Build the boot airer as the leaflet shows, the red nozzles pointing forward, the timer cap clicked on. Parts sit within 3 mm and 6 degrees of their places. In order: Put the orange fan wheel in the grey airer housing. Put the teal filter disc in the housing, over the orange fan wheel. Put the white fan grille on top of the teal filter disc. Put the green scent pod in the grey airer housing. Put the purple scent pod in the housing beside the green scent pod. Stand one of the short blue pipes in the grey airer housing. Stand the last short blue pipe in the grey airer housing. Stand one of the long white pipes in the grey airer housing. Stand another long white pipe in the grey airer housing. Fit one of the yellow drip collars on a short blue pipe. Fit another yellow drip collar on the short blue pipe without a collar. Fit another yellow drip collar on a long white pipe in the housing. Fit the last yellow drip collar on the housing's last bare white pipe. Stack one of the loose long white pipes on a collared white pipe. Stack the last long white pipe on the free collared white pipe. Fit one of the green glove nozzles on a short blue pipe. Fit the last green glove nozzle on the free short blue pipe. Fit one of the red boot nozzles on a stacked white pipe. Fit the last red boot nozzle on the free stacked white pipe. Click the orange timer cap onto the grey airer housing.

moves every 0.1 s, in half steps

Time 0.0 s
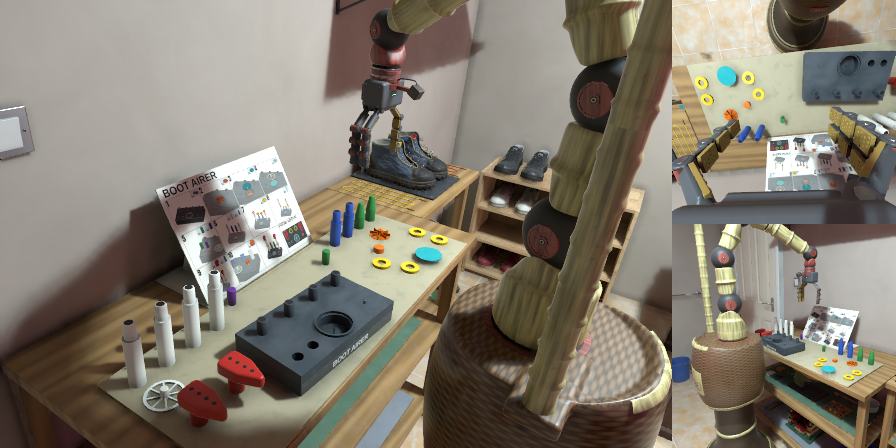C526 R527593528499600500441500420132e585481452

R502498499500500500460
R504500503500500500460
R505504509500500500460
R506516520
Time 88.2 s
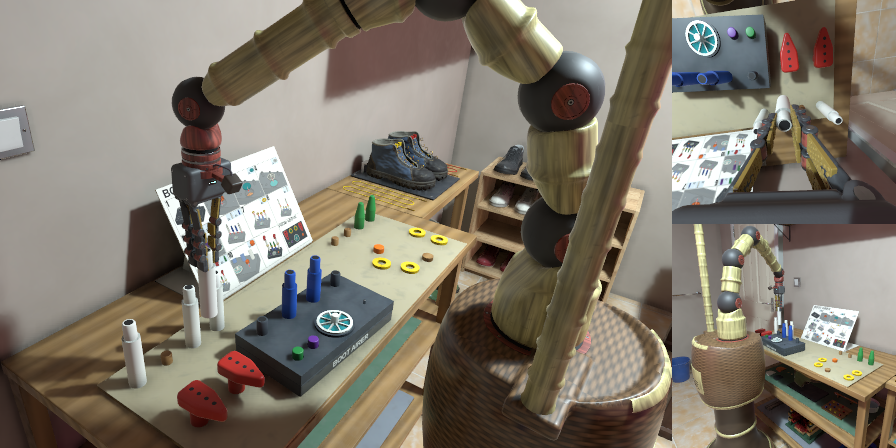C526 R449617454498600498438497421021e541497442

R600498536
R592500524
R574506511
R552516500
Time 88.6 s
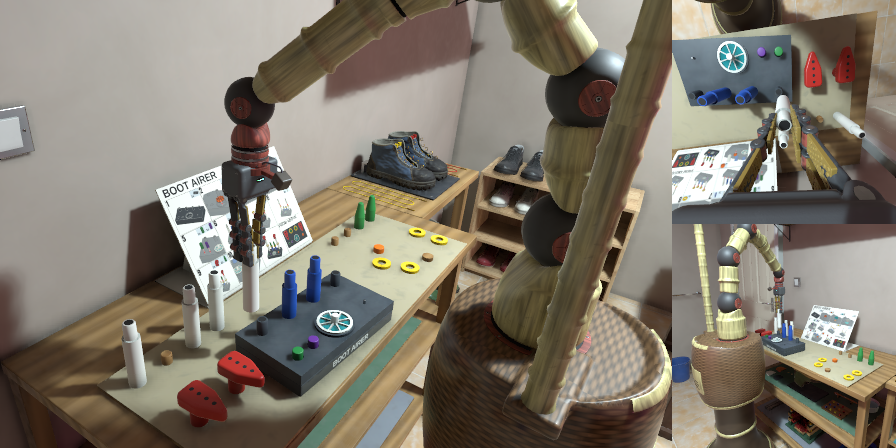C526 R465618459498600498438497421021e554491443

R529518496
R514512497
R504504500
R504500500
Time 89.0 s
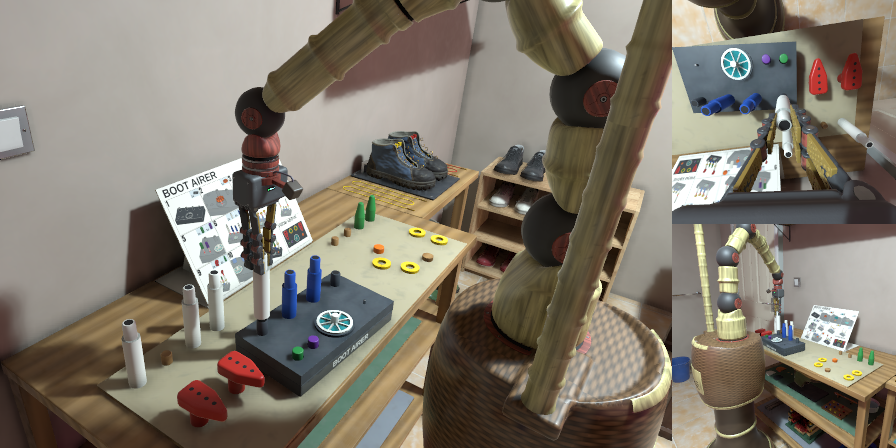C526 R470622458499600498438498421021e554491443

hold
hold
hold
hold
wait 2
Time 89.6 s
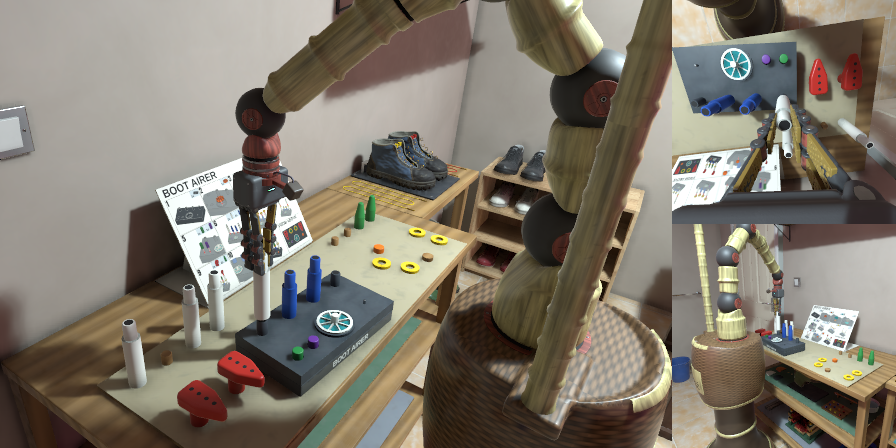C526 R471622458499600498438498421021e554491443

R503500501
R504506498499500503500
R504514498
R504518500
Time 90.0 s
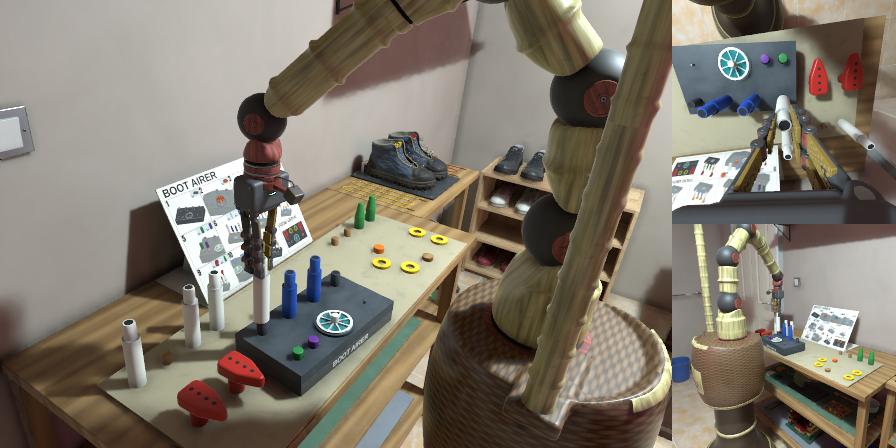C526 R471624458498600498438497421021e554491443

R504514500
R503508501
hold
hold
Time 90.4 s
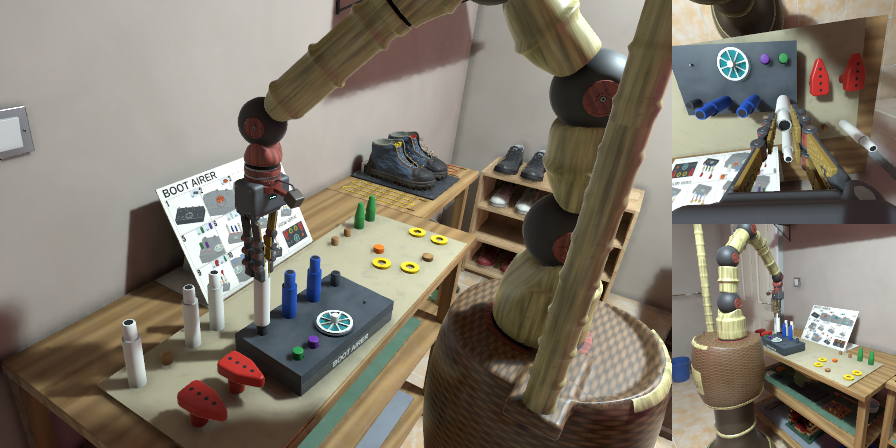C526 R471625458498600498438497421021e553492443

hold
R504516500
R504528500
R504538498
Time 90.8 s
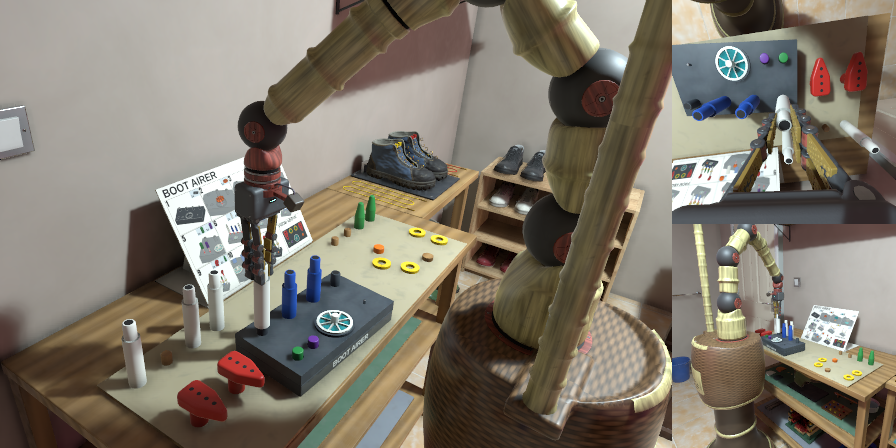C526 R471628458498600498438497421021e552493444

R504544498
R506542499
R508534498
R508522498
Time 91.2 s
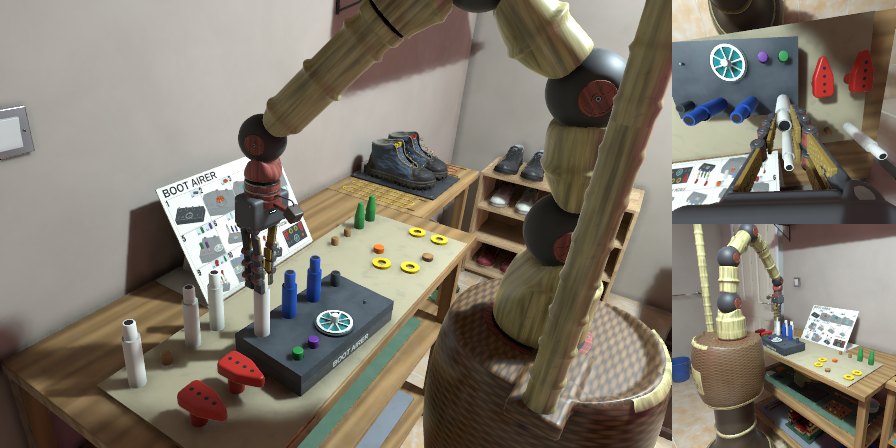C526 R471632458498600499438498421021e549495444

R508520498
R506510499
R504500498
R504498498
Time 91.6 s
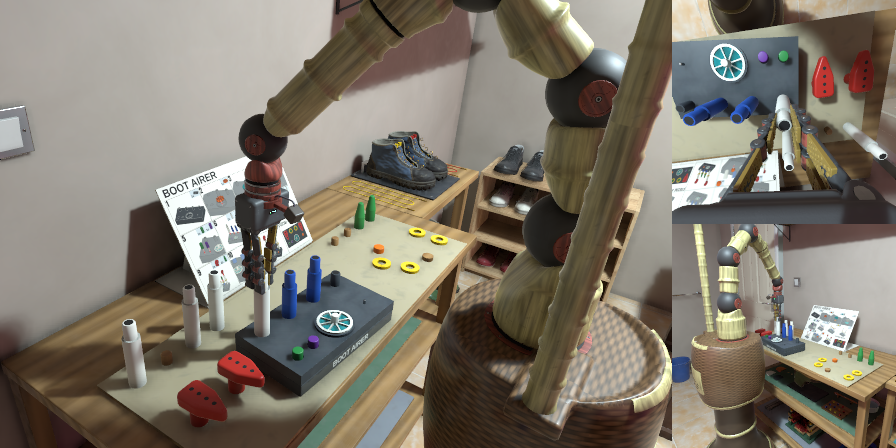C526 R471632458498600499438498421021e549495444

hold
R504498500
hold
R504498500498500501514
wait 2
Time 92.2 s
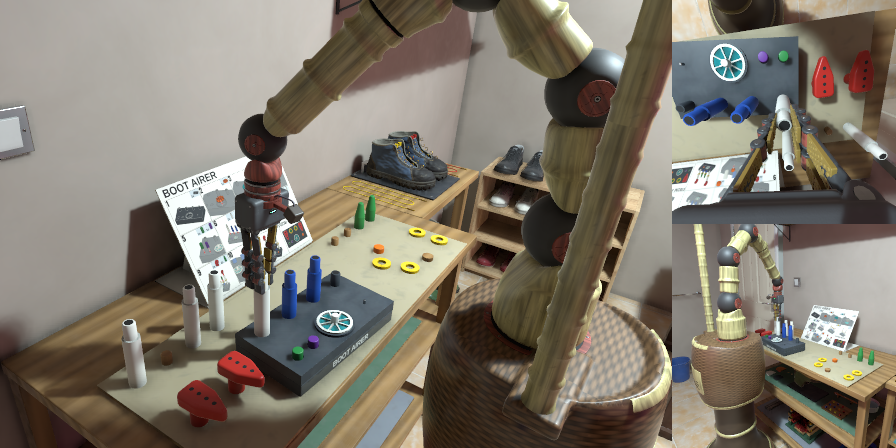C526 R471632458498600499438498421021e550494444

hold
hold
hold
R503494501500500500500
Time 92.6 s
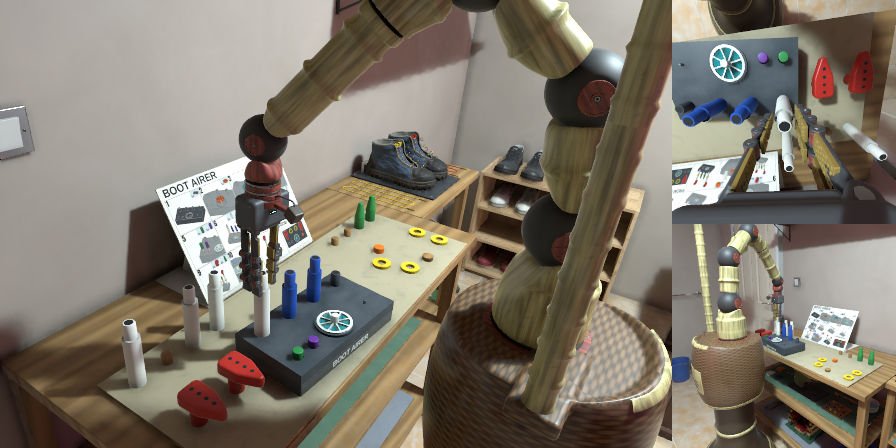C526 R471633458498600498438497421035e550494444

R503484501
R502468499
R502450499
R500440500
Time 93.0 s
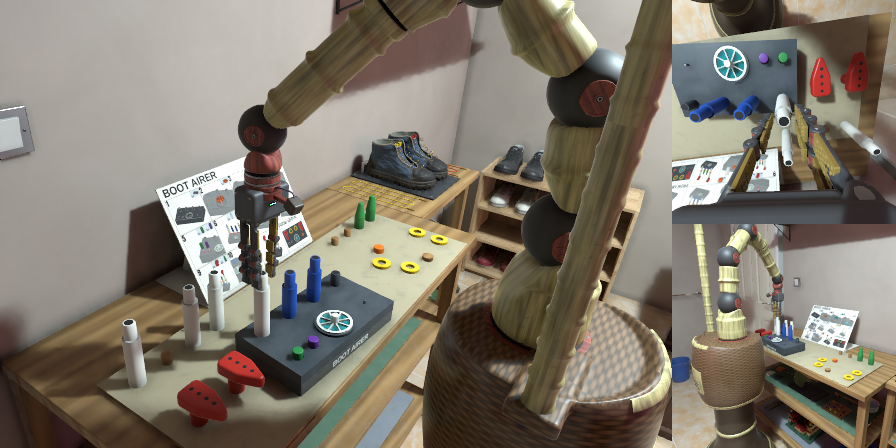C526 R471629458498600498438497421035e553492443

R486444503
R464460505
R436488507
R414514509
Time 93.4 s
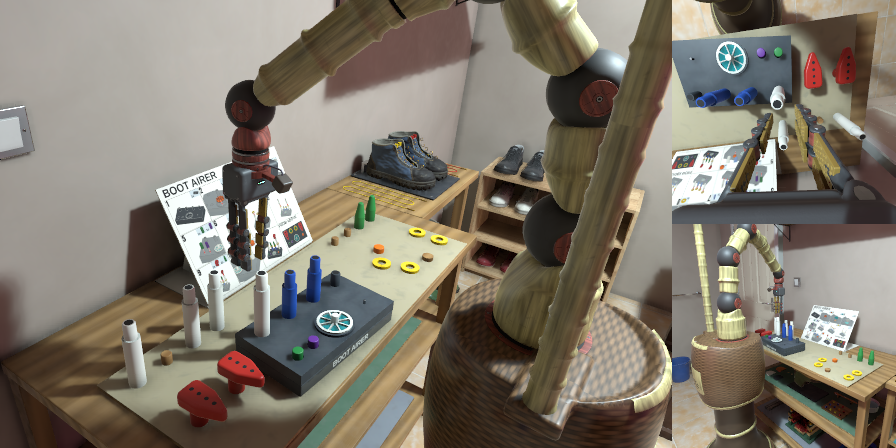C526 R463619459498600498438497421035e550492444

R402532511
R403542513500500500500
R410540513
R422534511
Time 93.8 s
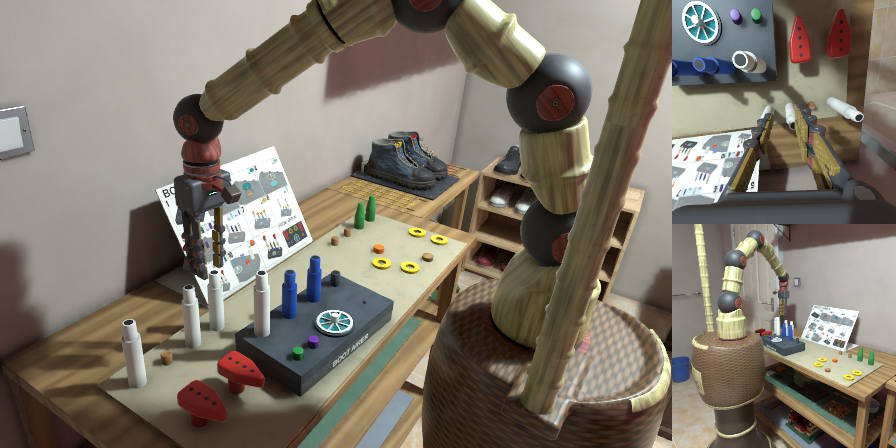C526 R442627461500600498438498421035e531504447

R444528509
R465526507
R485520506
R496510502
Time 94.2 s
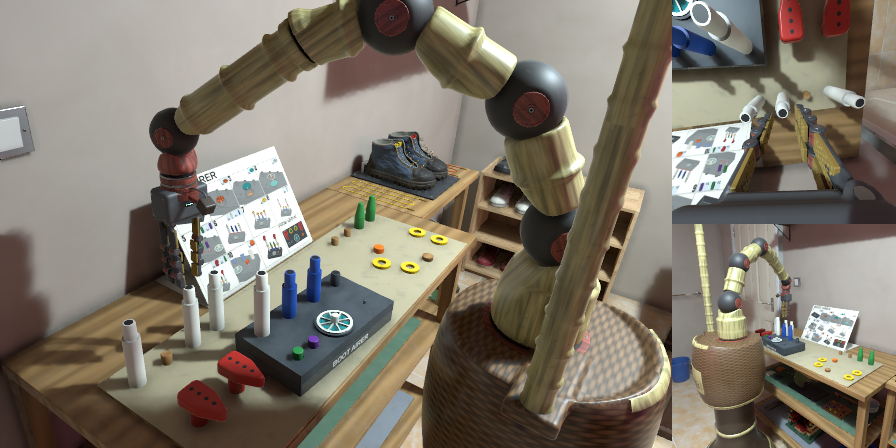C526 R433634463499600498438498421035e523511448

R503502501
hold
hold
R503512501
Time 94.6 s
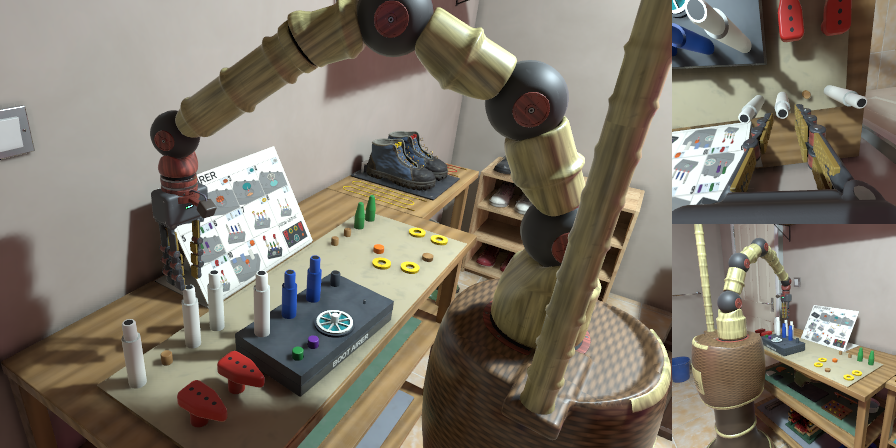C526 R433634463499600498438498421035e523511448

R504528503
R505544502
R504546500
R504538500
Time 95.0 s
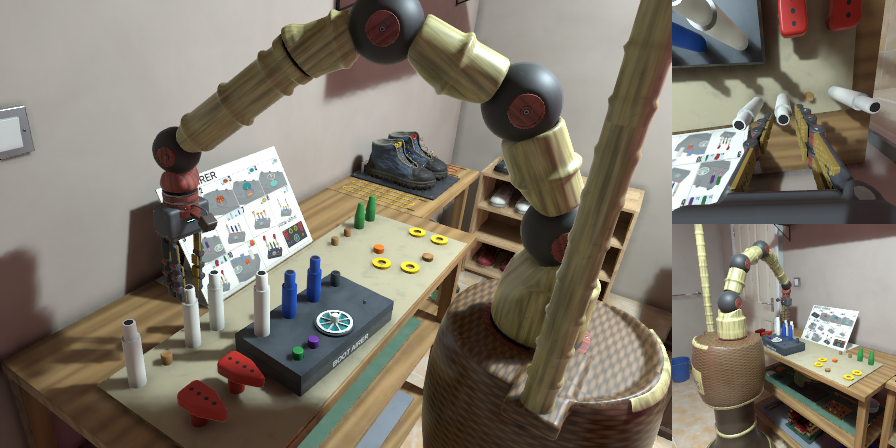C526 R433643463499600498438498421035e520515449

R504520500
R503504501
hold
hold
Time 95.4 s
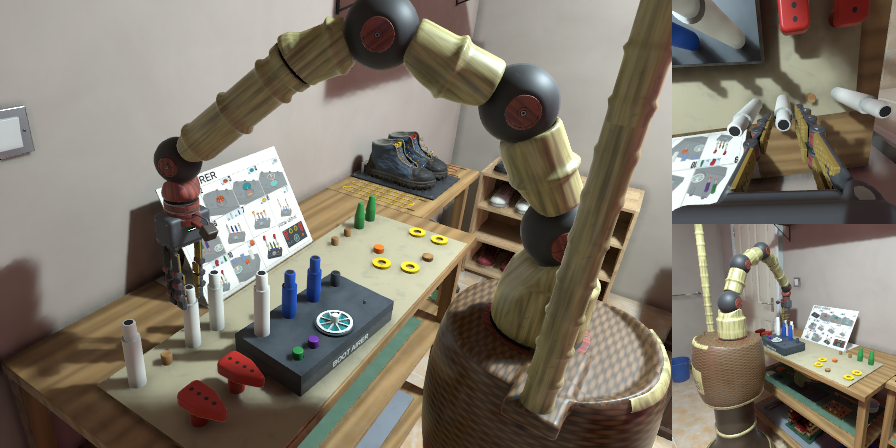C526 R433646463499600498438498421035e519516449

R503496501500500500474
hold
hold
hold
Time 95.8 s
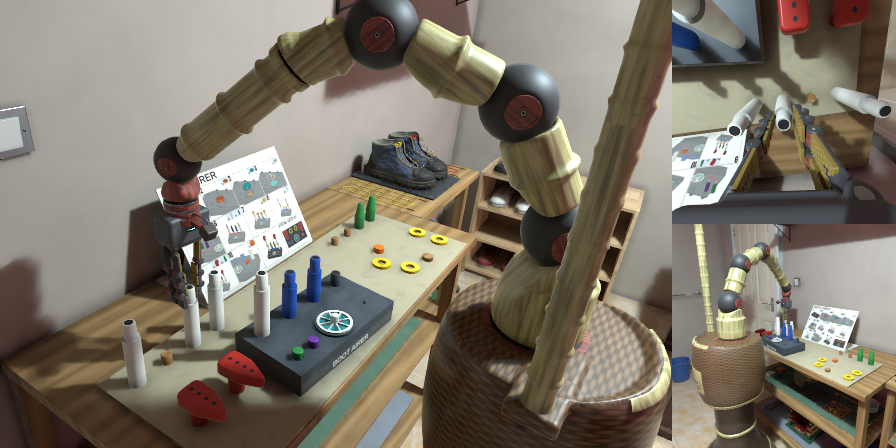C526 R433646463499600498438498421030e519516449

hold
hold
hold
hold
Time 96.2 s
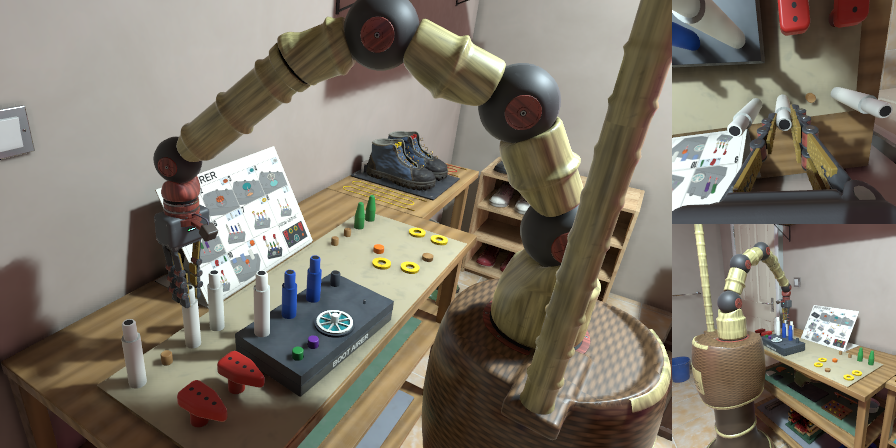C526 R433646463499600498438498421022e519516449

R504488500
R504476500
R503456501
R503436501
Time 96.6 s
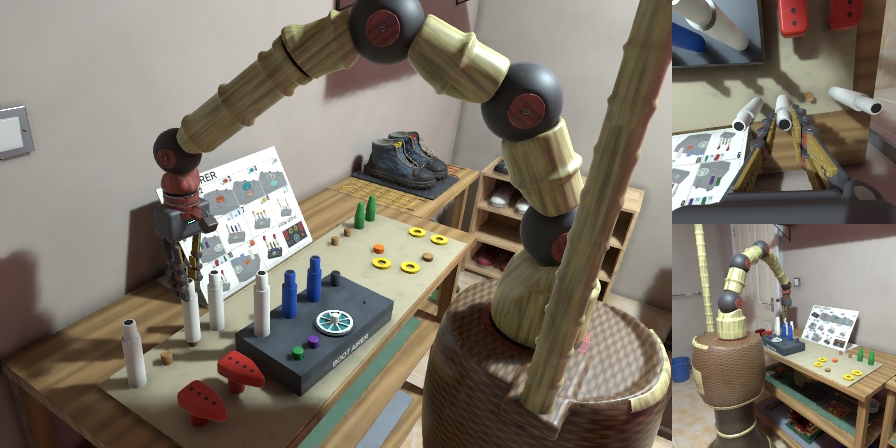C526 R433640463498600498438497421022e521514449

R508414503
R517398502
R531390507
R544392511
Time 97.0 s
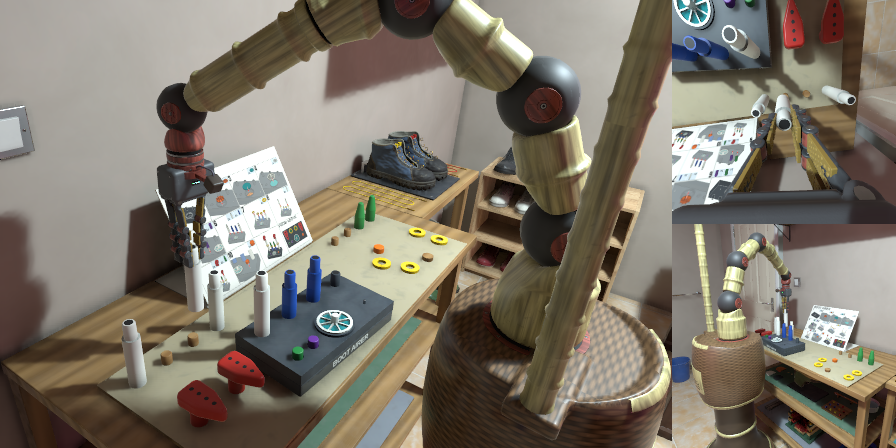C526 R437620464498600498438497421022e530505447

R559402519
R573412527
R585426537
R591438545
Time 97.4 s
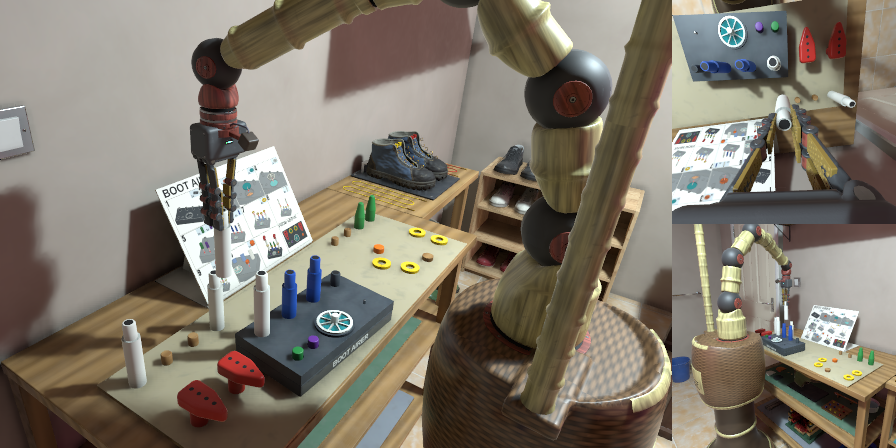C526 R450605469498600498438497421022e546493447

R594450550
R594460555
R596470558
R598478562
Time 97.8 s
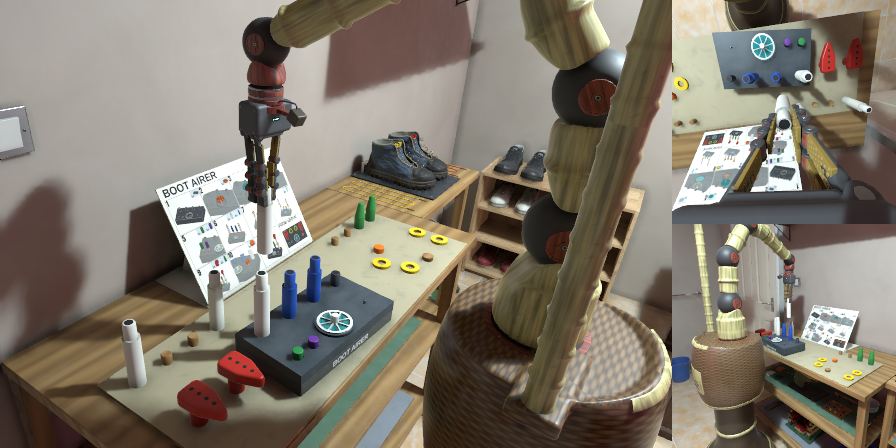C526 R472596481498600498438497421022e562486448

R597486564
R596494567
R596506567
R595520565
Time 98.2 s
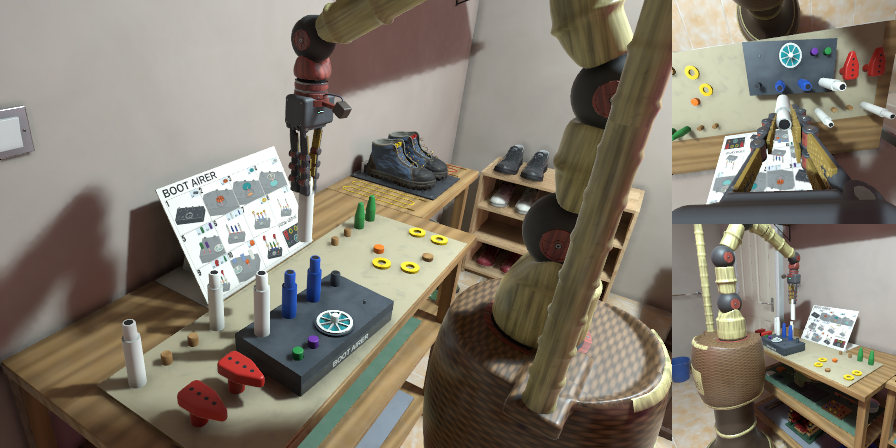C526 R491596495498600498438497421022e573483448

R588538560
R576556555
R561572543
R542580528
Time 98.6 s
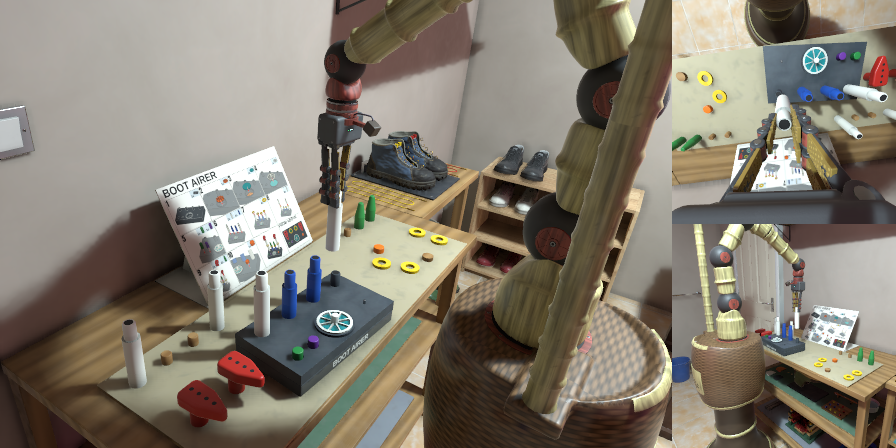C526 R505609505498600498438497421022e576484451

R524576515
R512562505
R507542501
R504520500
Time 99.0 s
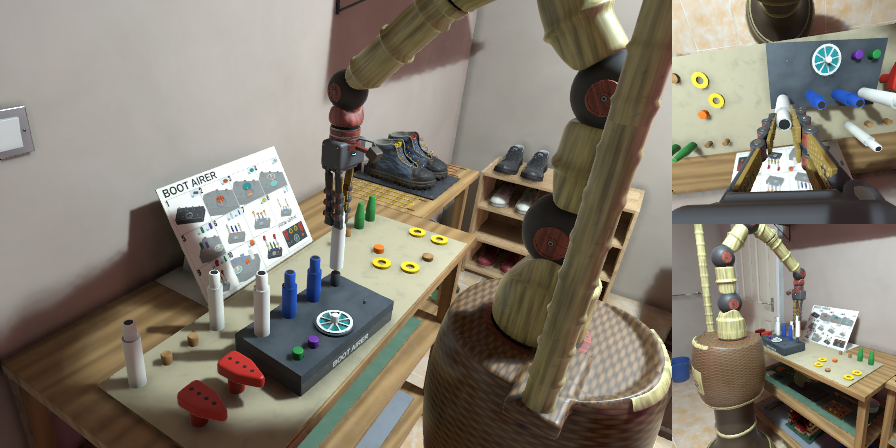C526 R507621507499600498438498421022e572487455

R504508500
hold
hold
hold
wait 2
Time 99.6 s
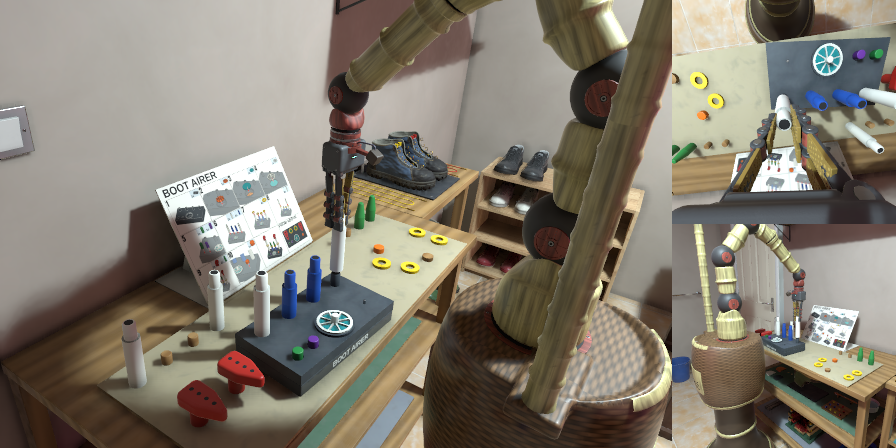C526 R507622507499600498438498421022e572488456

hold
R502502499
R502508499498500501500
R504514498
R502518499
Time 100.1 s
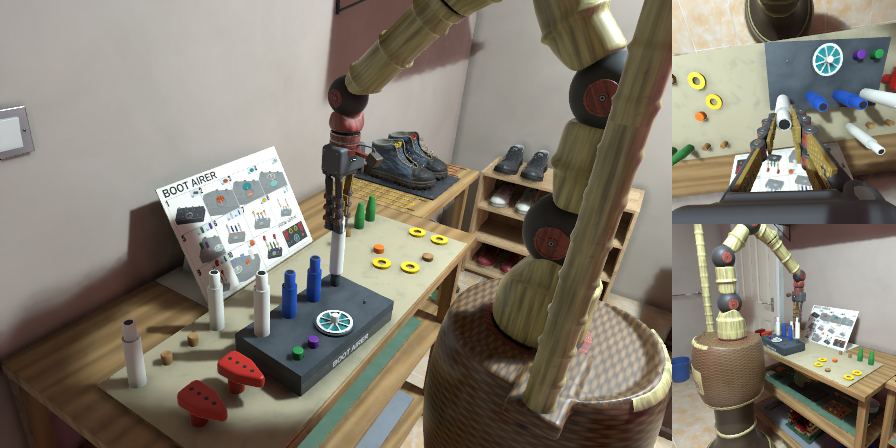C526 R507624506499600498438497421022e571488457

R504514498
R504508498
hold
R504506498
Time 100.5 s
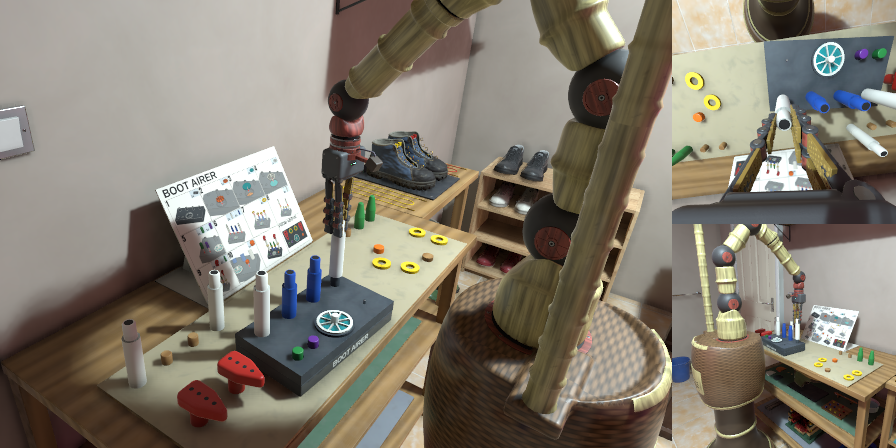C526 R507626506498600498438497421022e570489457

hold
hold
R504518498
R504530498
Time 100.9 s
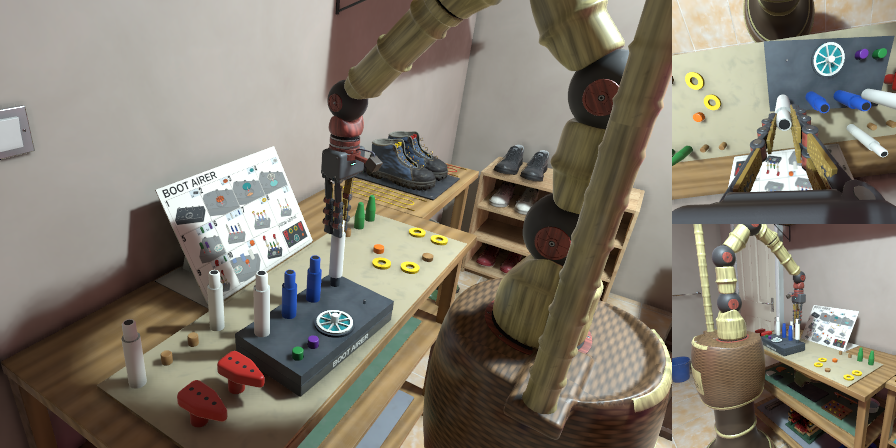C526 R507626506499600498438497421022e569489458

R504540498
R505546497
R507546496
R509538495
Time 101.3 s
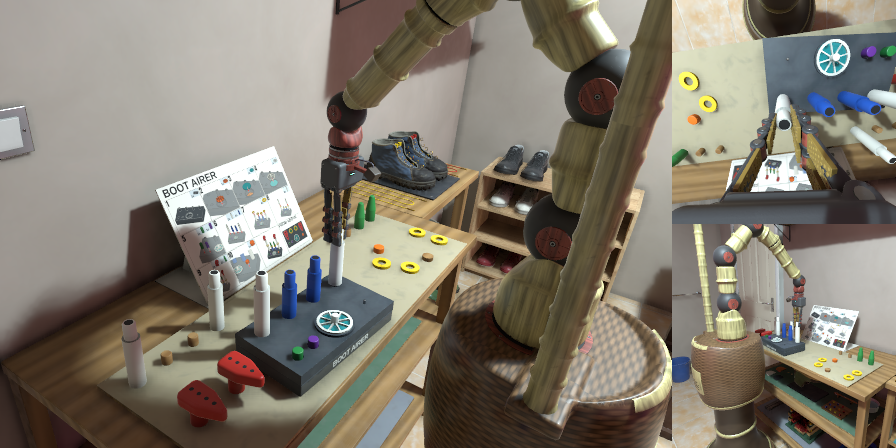C526 R507631506499600498438498421022e566491460

hold
hold
R505510497
R504500498
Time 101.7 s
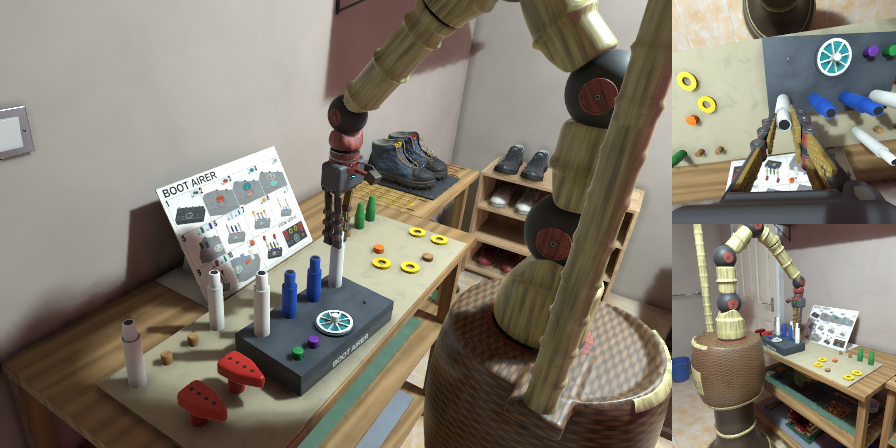C526 R507633506498600498438498421022e566491460

R504498498
hold
hold
R505498497498500501540
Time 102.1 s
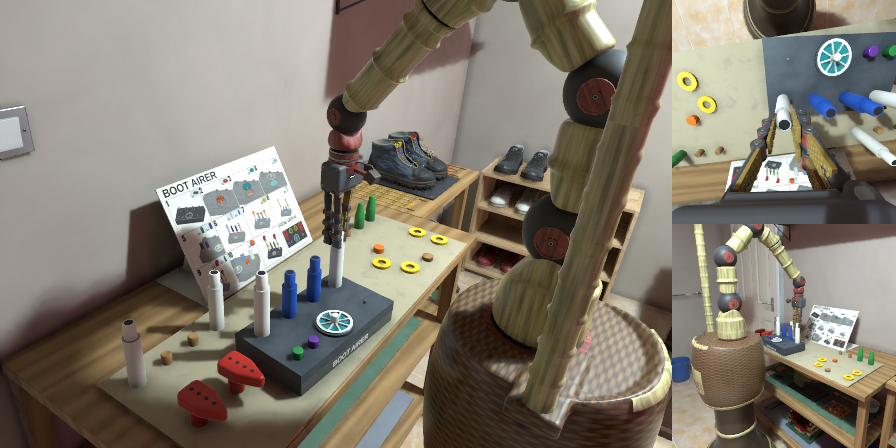C526 R507633506499600498438498421022e567491460

R504498498498500501540
R504498498498500501540
R504496498500500500540
R503496501500500500536
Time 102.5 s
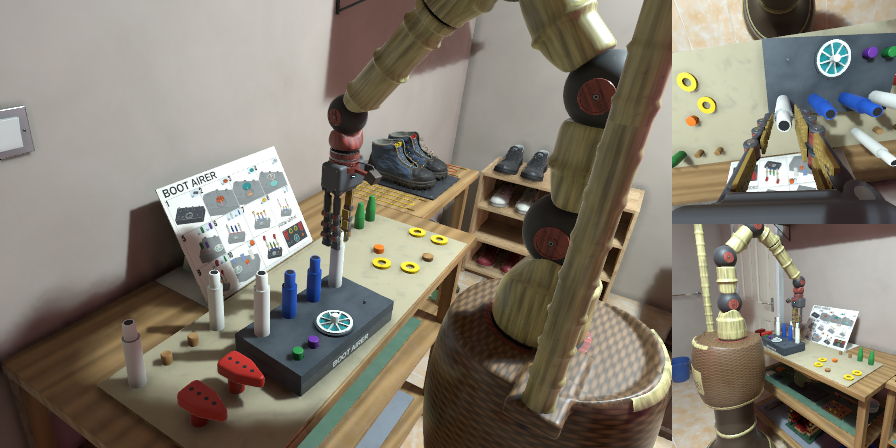C526 R507633506498600498438497421035e567491460

hold
R503498501
hold
hold
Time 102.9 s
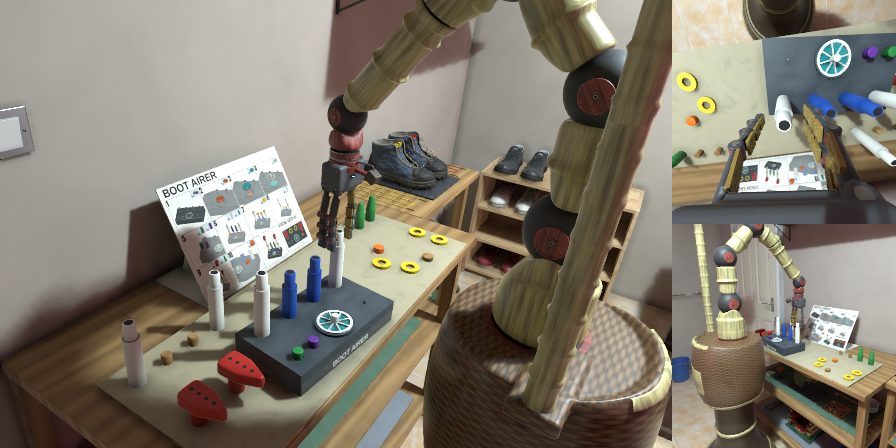C526 R507633506498600498438497421063e567491460

hold
R502490499
R502478499
R503458501
R503440501
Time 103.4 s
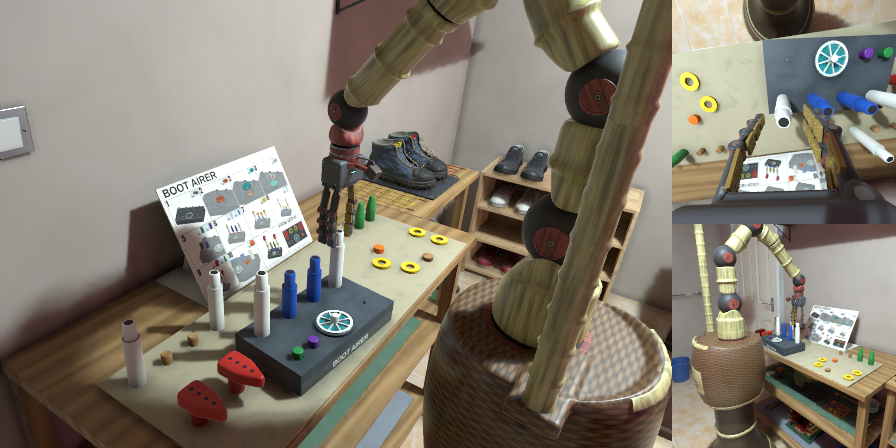C526 R507629506498600498438497421063e569490458

R509434504
R523444510
R543464527
R562486545
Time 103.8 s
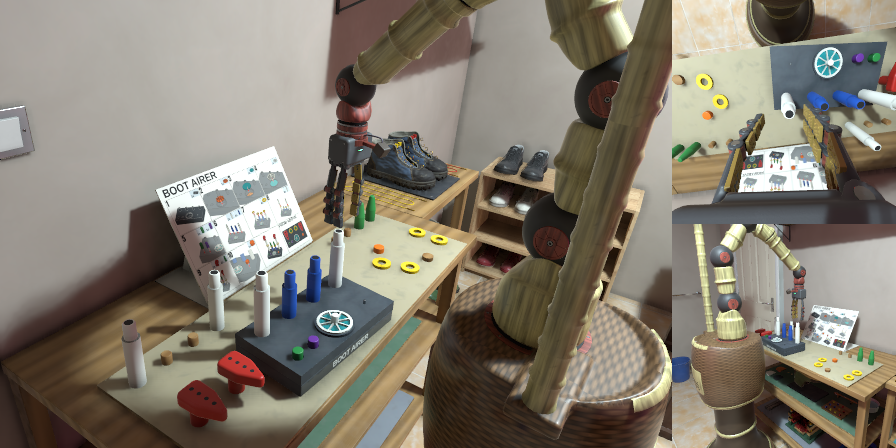C526 R510618508498600498438497421063e576486454

R574510560
R578532567
R578548567502500499500
R575560565
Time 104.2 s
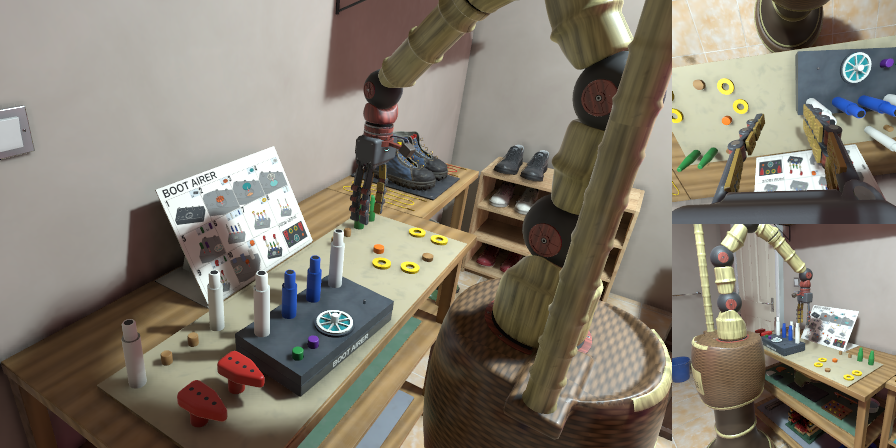C526 R527623522498600497438496421063e578487460

R569564563504500498500
R566570561
R565574559
R564576557503500496500
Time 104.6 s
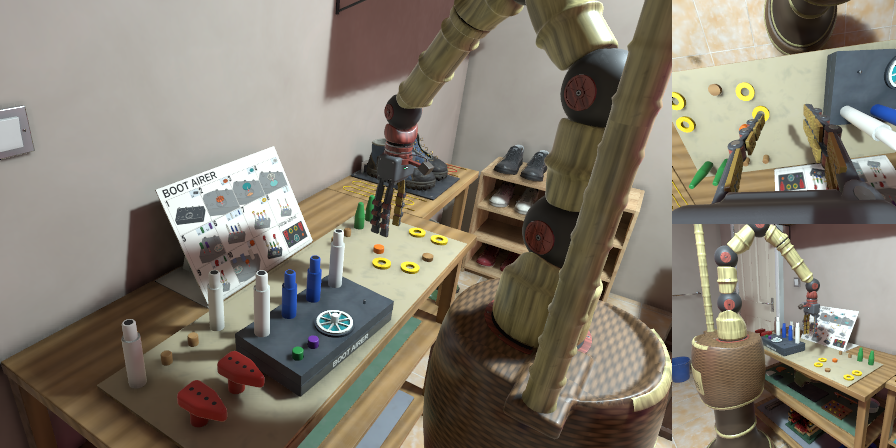C526 R539636534498600498438497421063e577493473

R562578553
R560580550504500498500
R557580545
R551574537
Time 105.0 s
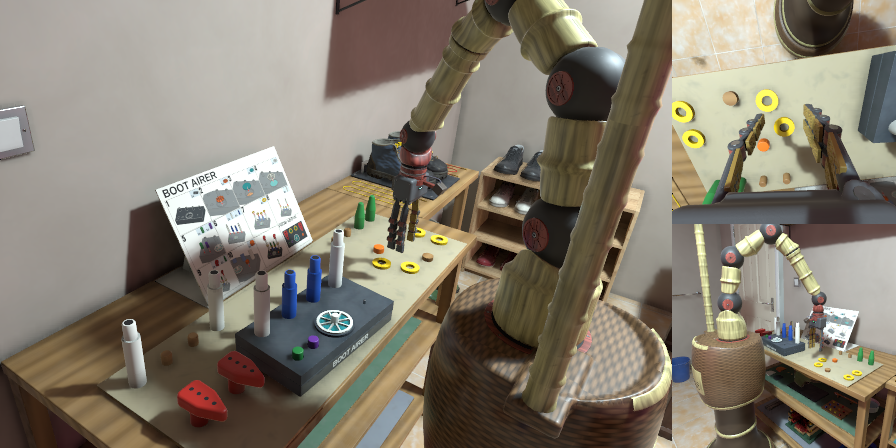C526 R553655546499600498438498421063e577503488

R540564524504500498500
R525552514
R514536506
R507522501
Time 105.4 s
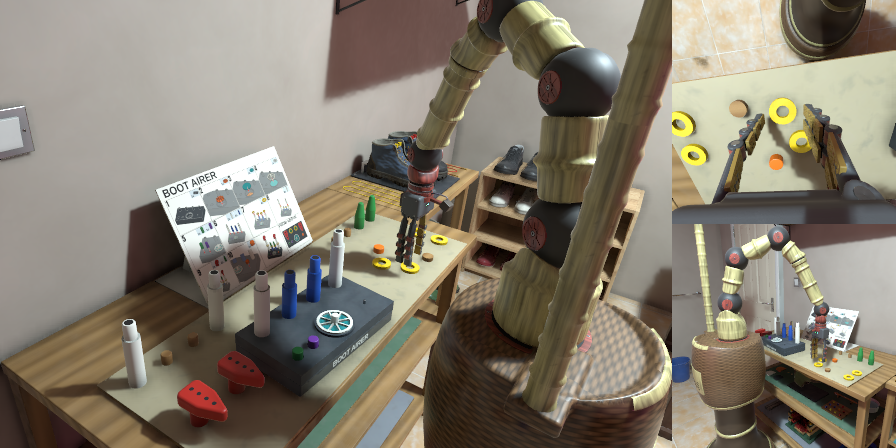C526 R560667550500600499438499421063e578510497

R502508499
hold
hold
hold
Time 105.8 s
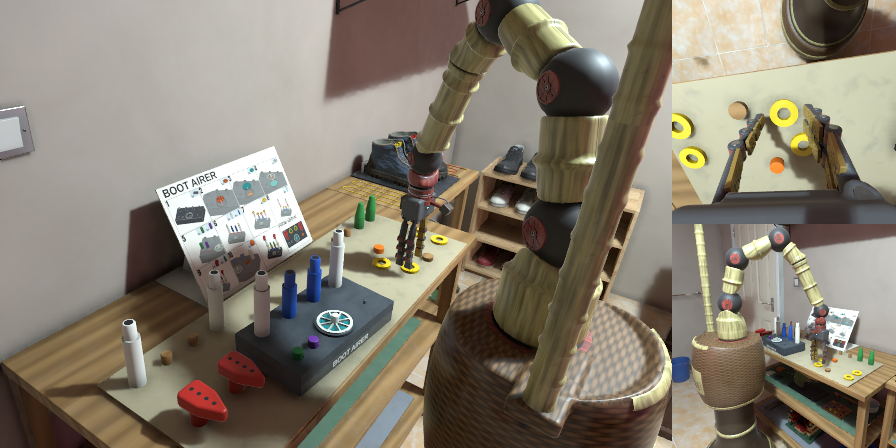C526 R560668551500600500438500421063e578511497

hold
hold
R498498496
hold
R500496496
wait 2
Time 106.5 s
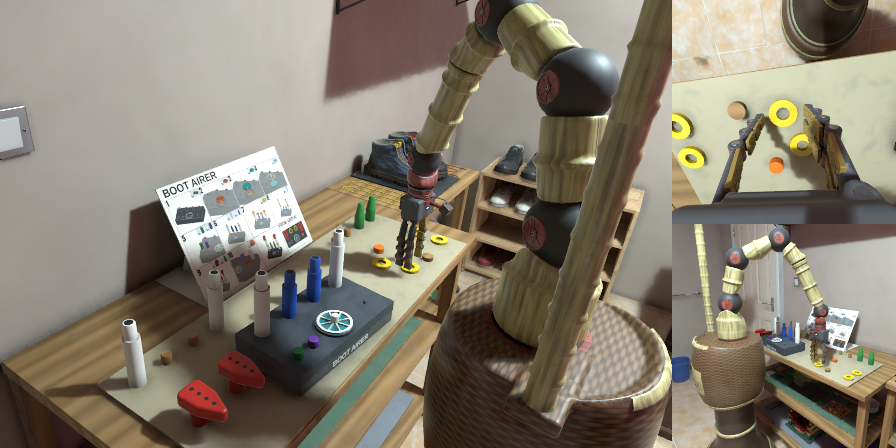C526 R559668550500600500438500421063e577511497

R500512500
R500524500
R502526499
R501516497
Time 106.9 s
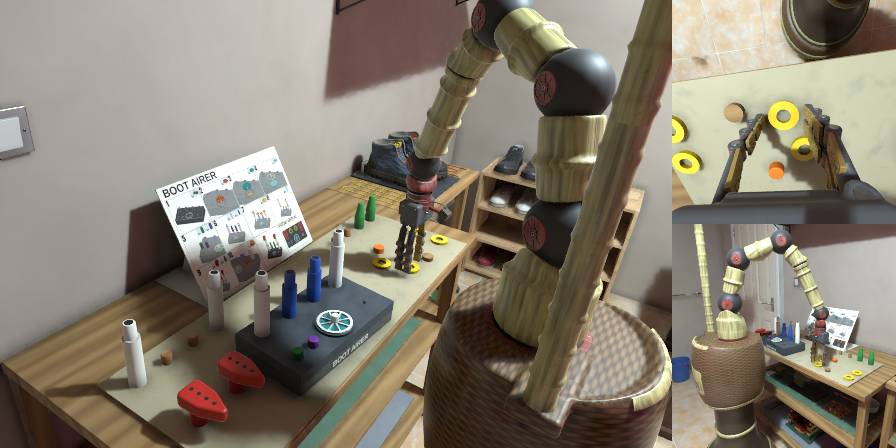C526 R560672551500600500438500421063e577514500

R501506497
hold
hold
R501496497500500500476
hold
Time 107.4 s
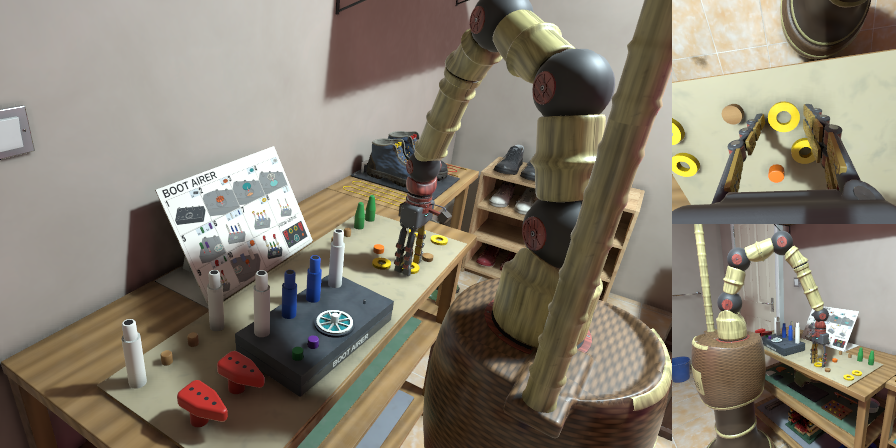C526 R560673551500600500438500421063e576514501

hold
hold
hold
hold
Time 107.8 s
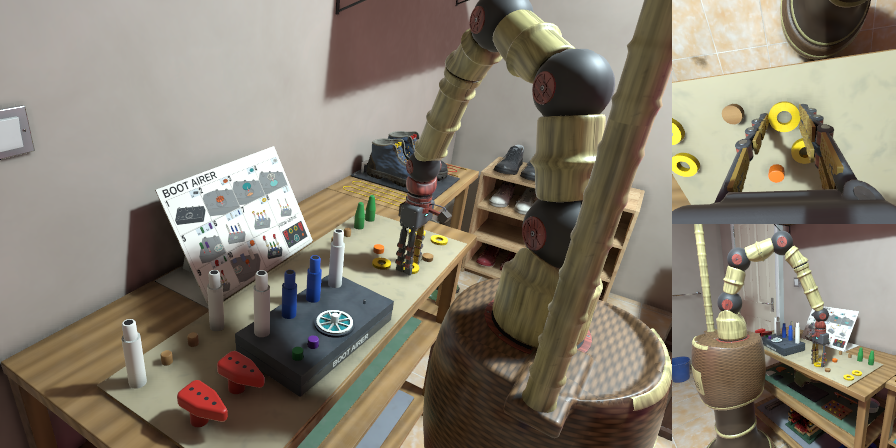C526 R560673551500600500438500421050e576514501

hold
hold
R500496496
R500484496
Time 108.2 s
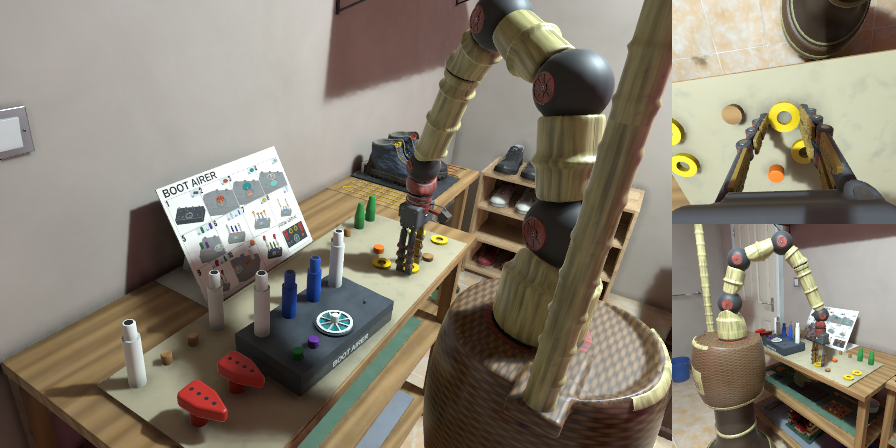C526 R560673551500600500438500421049e576514500

R498468492
R492452472
R485444449
R471440427
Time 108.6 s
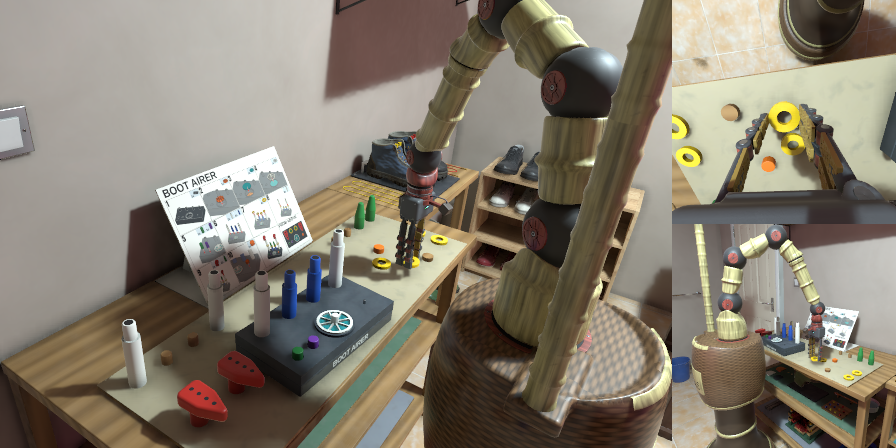C526 R557664544500600500438500421049e577508493

R461440412
R454442407
R449444407
R446446409
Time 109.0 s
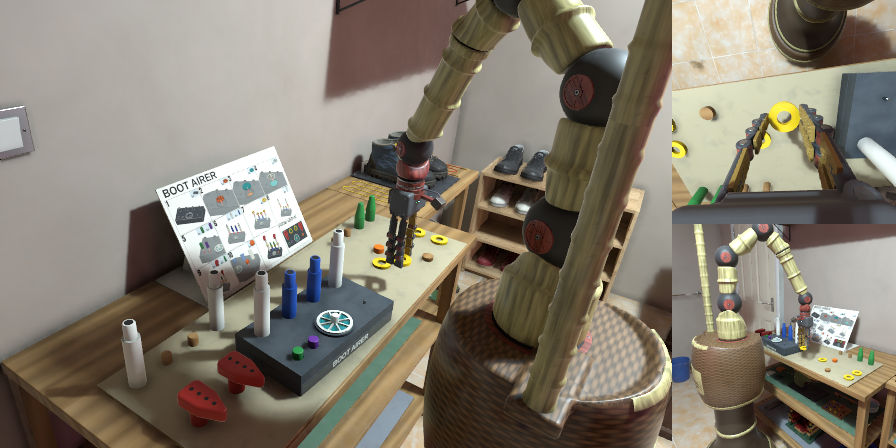C526 R547652525501600501438501421049e576497476

R442446411
R438446411
R436448412
R431450416
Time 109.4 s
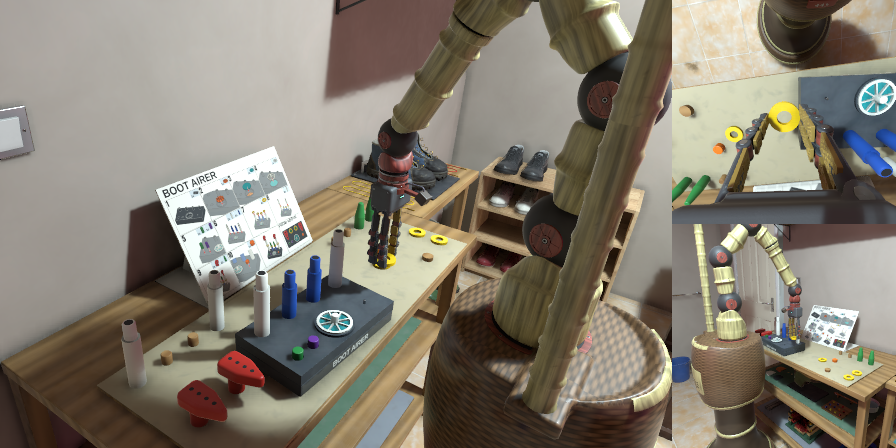C526 R536643508501600501438501421049e576491460

R427452421
R423454423
R418456425
R413458428
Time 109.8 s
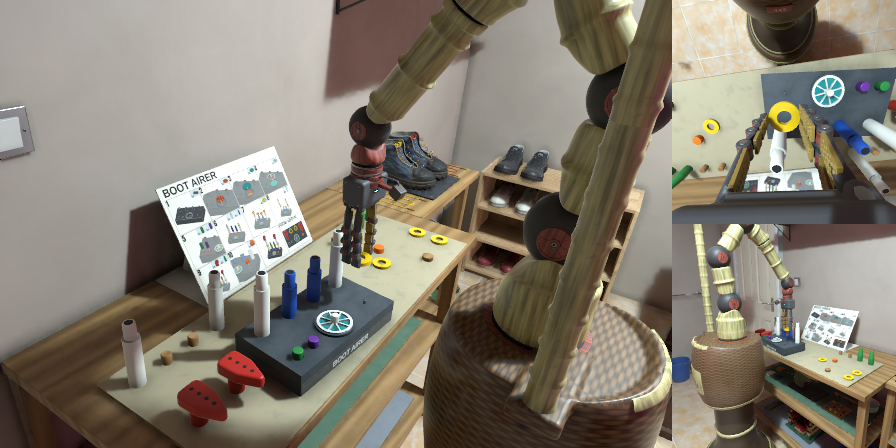C526 R520634492501600501438501421049e576487451

R410462432
R405466439
R402474445
R401484457
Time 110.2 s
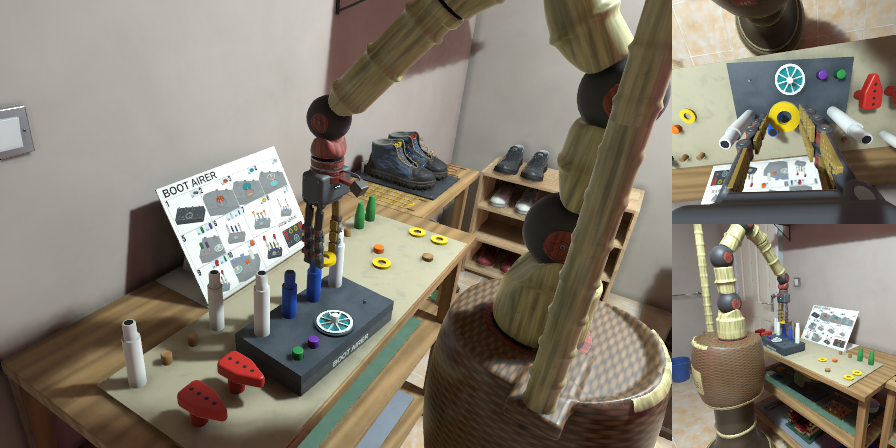C526 R497627478501600500438500421049e569487447

R411496468
R429508481
R450516490
R473516496
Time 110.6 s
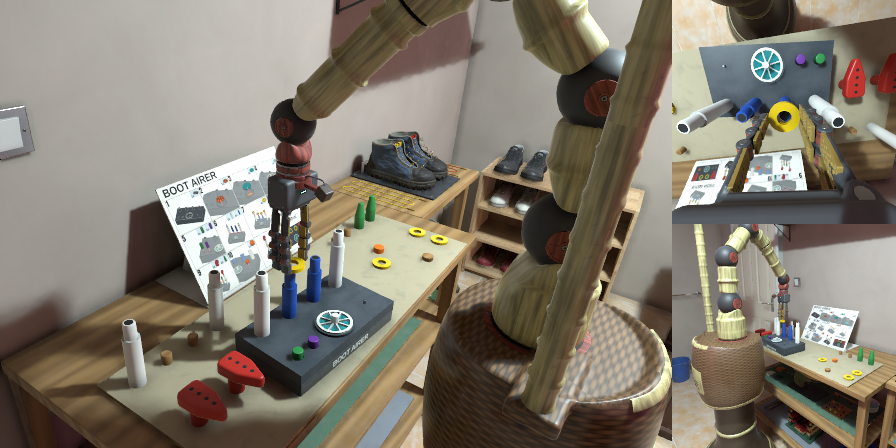C526 R483630474501600499438500421049e558491448

R491510500
R499502503
hold
hold
